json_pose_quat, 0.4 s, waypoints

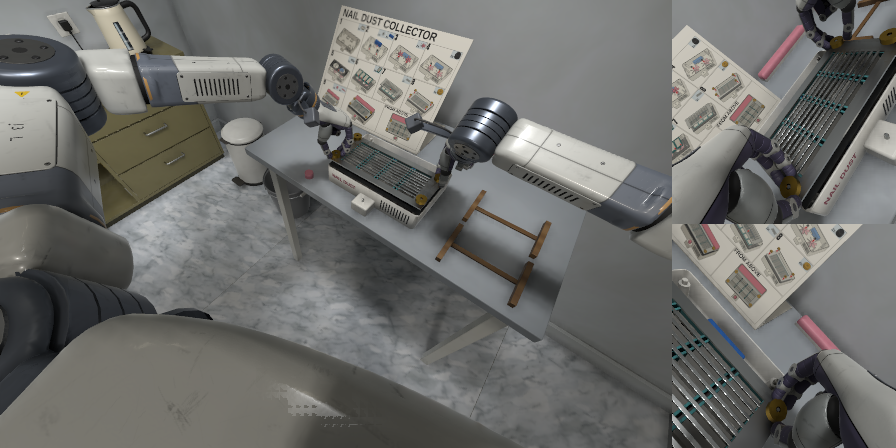R 623 -28 92, 2 1 -100, 100 -3 2, 18, tips 9 29 124, 24 63 125, 6 61 125, -10 42 58, -22 41 53. L 608 234 93, 2 -1 -100, -75 66 -2, 17, tips 15 -30 124, 24 -62 125, 6 -61 124, -10 -42 56, -22 -42 51. Base. Head 23 54. Camera 118 28 520, 54 23 -81, 39 -92 0
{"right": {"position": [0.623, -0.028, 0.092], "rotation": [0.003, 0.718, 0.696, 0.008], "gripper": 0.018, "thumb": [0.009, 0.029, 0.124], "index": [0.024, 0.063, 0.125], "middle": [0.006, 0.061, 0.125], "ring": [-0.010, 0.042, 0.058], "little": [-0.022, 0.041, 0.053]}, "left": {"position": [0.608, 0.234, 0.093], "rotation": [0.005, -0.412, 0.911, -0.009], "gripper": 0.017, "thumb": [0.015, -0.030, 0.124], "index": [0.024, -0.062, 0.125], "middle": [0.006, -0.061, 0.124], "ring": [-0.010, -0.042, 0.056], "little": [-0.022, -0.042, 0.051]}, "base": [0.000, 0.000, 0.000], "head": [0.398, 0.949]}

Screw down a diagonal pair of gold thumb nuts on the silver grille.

{"right": {"position": [0.621, -0.025, 0.093], "rotation": [0.005, 0.902, 0.431, 0.001], "gripper": 0.017, "thumb": [0.015, 0.029, 0.124], "index": [0.024, 0.062, 0.125], "middle": [0.007, 0.061, 0.125], "ring": [-0.010, 0.041, 0.064], "little": [-0.021, 0.040, 0.058]}, "left": {"position": [0.607, 0.234, 0.094], "rotation": [0.000, -0.093, 0.996, -0.011], "gripper": 0.002, "thumb": [0.014, -0.036, 0.122], "index": [0.023, -0.058, 0.124], "middle": [0.006, -0.059, 0.124], "ring": [-0.010, -0.043, 0.056], "little": [-0.021, -0.042, 0.051]}, "head": [0.386, 0.949]}
